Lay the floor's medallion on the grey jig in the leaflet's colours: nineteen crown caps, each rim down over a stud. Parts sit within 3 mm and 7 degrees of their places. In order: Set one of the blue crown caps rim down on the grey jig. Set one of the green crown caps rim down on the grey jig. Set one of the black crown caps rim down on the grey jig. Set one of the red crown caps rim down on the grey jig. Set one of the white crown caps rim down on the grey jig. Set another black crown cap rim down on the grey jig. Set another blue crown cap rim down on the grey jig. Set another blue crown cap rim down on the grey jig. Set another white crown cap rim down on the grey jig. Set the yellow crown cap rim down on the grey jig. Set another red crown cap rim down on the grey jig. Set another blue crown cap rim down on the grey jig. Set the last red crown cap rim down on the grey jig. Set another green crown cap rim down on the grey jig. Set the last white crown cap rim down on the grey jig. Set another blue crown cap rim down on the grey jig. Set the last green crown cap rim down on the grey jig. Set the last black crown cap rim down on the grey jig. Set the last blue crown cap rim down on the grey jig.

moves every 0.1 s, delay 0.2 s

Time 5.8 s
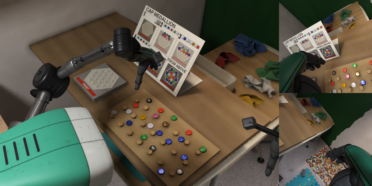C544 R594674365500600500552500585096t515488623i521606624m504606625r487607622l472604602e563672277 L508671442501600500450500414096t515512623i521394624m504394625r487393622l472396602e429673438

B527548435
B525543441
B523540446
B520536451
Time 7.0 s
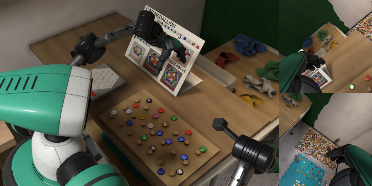C544 R578674351499600500582501557096t515488623i521606624m504606625r487607622l472604602e513672282 L530671456501600499419500441096t515512623i521394624m504394625r487393622l472396602e456673484

hold
hold
hold
hold
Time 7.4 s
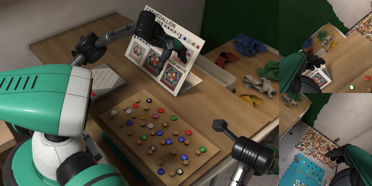C544 R578674350499600500582501557096t515488623i521606624m504606625r487607622l472604602e512672283 L530671456501600500419500442096t515512623i521394624m504394625r487393622l472396602e456673485

Lm500502500
Li498500500m500519499r500511501l500502501
Li496500500m500544485r500542494l502524507
Li495500500m501554462r502563467l506554496
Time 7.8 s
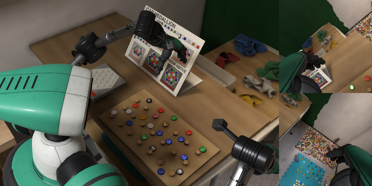C544 R578674351499600500582501557096t515488623i521606624m504606625r487607622l472604602e513672283 L530671456501600500419500442096t515512623i521394624m504394625r487393622l472396602e456673485

Lm502539457r503549448l507560468
Li498500500m502516471r502521458l504536455
Ll501510466
Lm500501494l500500487
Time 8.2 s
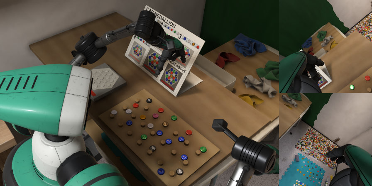C544 R578674351499600500582501557096t515488623i521606624m504606625r487607622l472604602e513672283 L530671456501600500419500442072t515512623i516396624m505455584r490460579l478460585e456673485

Lm500500495r500500498
Lr500500498l501500498e496495501
Lr500500498e487484503
Lr500500498e482477503
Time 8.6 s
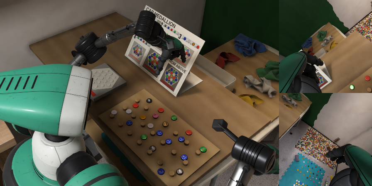C544 R578674350499600500582501557096t515488623i521606624m504606625r487607622l472604602e513672283 L530671456501600500419500442072t515512623i515394624m506457575r490461569l478462563e456673485

Ll500499499e480476502
Lr500499499e481475499
Lr500499499l500499499e481475497
Le486481497
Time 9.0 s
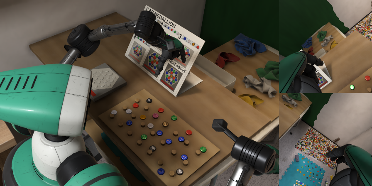C544 R578674350499600500582501557096t515488623i521606624m504606625r487607622l472604602e513672283 L530671456500600500419500442072t515512623i515394624m506456574r490461567l479462560e451665485

hold
hold
hold
L500500500
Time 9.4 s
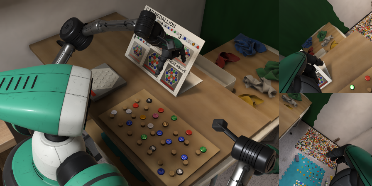C544 R578674350499600500582501557096t515488623i521606624m504606625r487607622l472604602e513672283 L530671456501600500419500442072t515512623i515394624m506456574r490460566l479461560e445658485

hold
L499502500500501500500t500496501i500504501
L496507501500503500500t500490502i500509502
L493514502500506500500t500489501i500512501
L488523504500509500500t500489500i500513496
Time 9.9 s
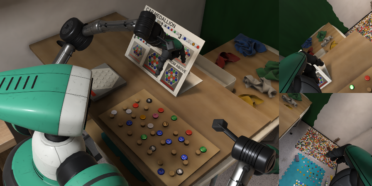C544 R578674350499600500582501557096t515488623i521606624m504606625r487607622l472604602e513672283 L530671456501600500418500443068t515510624i515397625m506456574r490460566l479461560e445658485

L484531506500513501500t500490495i500511491
L481538507500516501500t499490489i500511484e474525524
L479542507500518501500t501488483i501511486e471527523
L478544507500518501500t501490487i501509492e468530522
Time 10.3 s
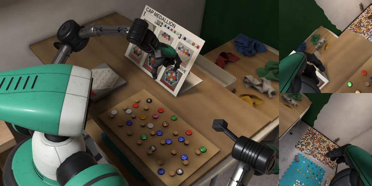C544 R578674350499600500582501557096t515488623i521606624m504606625r487607622l472604602e513672283 L525682458500600500411500455043t515494622i515415618m506456574r490460566l479461560e440664491

L479544507499518500500i500504498e466530519
L479545507499519501500t500497498i500502500
L478544507500519501500
L478544507500518501500t500496499i500503499m500500499r500500499l500500499
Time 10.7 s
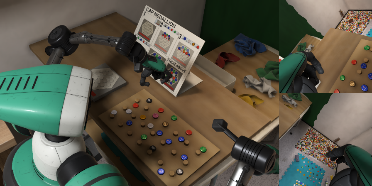C544 R578674351499600500582501557096t515488623i521606624m504606625r487607622l472604602e513672283 L516700461500600500402500479026t516482607i516426608m506456574r490460566l479461560e427676500

L478544507500518500500t500498500i500501500m500500501l501500500
L479544507499518500500t500498499i500503499m500500499l500500499
L479544507499519501500t501500500i500499500m500500501l500500501e467518500
L479544507500519501500t500501500
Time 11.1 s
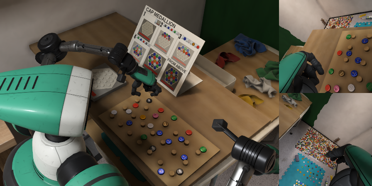C544 R578674350499600500582501557096t515488623i521606624m504606625r487607622l472604602e513672283 L507718463499600501400499506022t516480607i517428607m506456574r490460566l479461559e413687504

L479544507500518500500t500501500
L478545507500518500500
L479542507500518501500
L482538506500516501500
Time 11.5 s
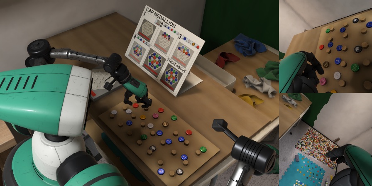C544 R578674350499600500582501557096t515488623i521606624m504606625r487607622l472604602e513672283 L500734466499600501404498528023t517480606i517427607m506456575r490460566l478461560e400694504

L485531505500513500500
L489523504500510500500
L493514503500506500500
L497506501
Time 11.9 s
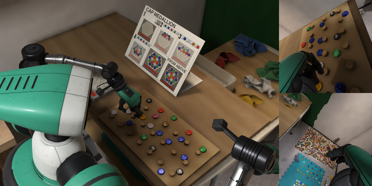C544 R578674351499600500582501557096t515488623i521606624m504606625r487607622l472604602e513672283 L492751468498600501414498550023t517480606i517427607m506456575r490460566l478461560e393699502

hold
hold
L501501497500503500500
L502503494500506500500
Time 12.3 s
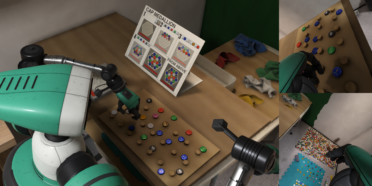C544 R578674351499600500582501557096t515488623i521606624m504606625r487607622l472604602e513672283 L490753469498600501416498553023t517480606i517427607m506456575r490460566l478461560e391699502

L504506490500509500500
L506508487500512500500
L506509486500514500500e518501504
L506509486500514500500e520502503
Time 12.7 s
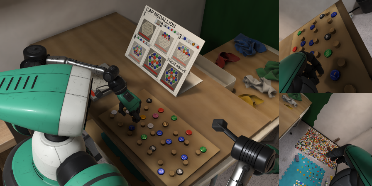C544 R578674351499600500582501557096t515488623i521606624m504606625r487607622l472604602e513672283 L491755466498600502421498561023t517480606i517427607m506456575r490460566l478461560e393700503

L505507489500511500500
L503507492500507500500
L501504496500503500500
L500501499500501500500
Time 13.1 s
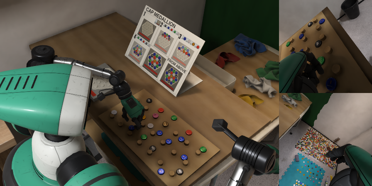C544 R578674350499600500582501557096t515488623i521606624m504606625r487607622l472604602e513672283 L494758461498600502432498573023t517480606i517427607m506456575r490460566l478461560e401701504

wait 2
L500500500
L500500500500501500500
L500501499500506500500
L500501499500512500500
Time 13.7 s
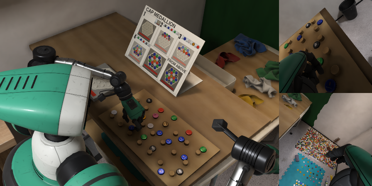C544 R578674350499600500582501557096t515488623i521606624m504606625r487607622l472604602e513672283 L494759461498600502434497575023t517480606i517427607m506456575r490460566l478461560e402702504

L500502499500515500500
L500503500500514500500
L500507500500509500500
L500511500
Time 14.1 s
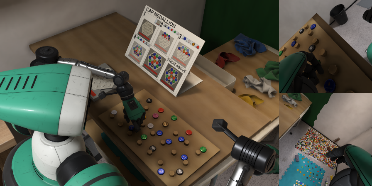C544 R578674350499600500582501557096t515488623i521606624m504606625r487607622l472604602e513672283 L494760460499600502447498585023t517480606i517427607m506456575r490460566l478461560e405703504

L499512500
L499508500
L500504500
hold
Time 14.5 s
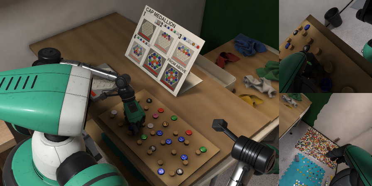C544 R578674351499600500582501557096t515488623i521606624m504606625r487607622l472604602e513672283 L494764460499600502452497588023t517480606i517427607m506456575r490460566l478461560e406705504

Li500499501
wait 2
Lt500496500i500504501
hold
Lt500496500i500504501
Lt500497500i500504501
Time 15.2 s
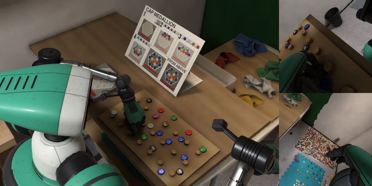C544 R578674350499600500582501557096t515488623i521606624m504606625r487607622l472604602e513672283 L494764460499600502452498588020t517478606i517429607m506456575r490460566l478461560e406705504

Li500504501
Lt501498500i501504500
Lt501497500i501505500
Lt501497500
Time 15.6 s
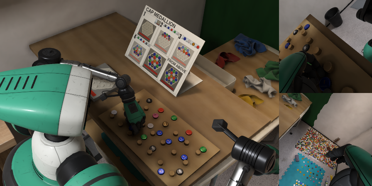C544 R578674350499600500582501557096t515488623i521606624m504606625r487607622l472604602e513672283 L494764460499600502452498588015t517474606i517433607m506456575r490460566l478461560e406705504

Lt500500499i500501500m500500499l500500499
Lt500498499i500502499m500500497r500499498l501500497
L499500500r500500497
L499497500t500497499i500503499m500500497r500500497l501500497
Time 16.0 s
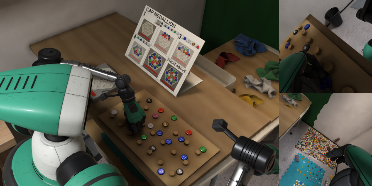C544 R578674350499600500582501557096t515488623i521606624m504606625r487607622l472604602e513672283 L494764460499600502452498587013t517474607i518435608m506456575r490460566l478461560e406705504

L500492500m500500497r500500497
L500485500i501504499m500500497r500500497l500500498
L498485504m500500497r500499498l500499498
L494490511
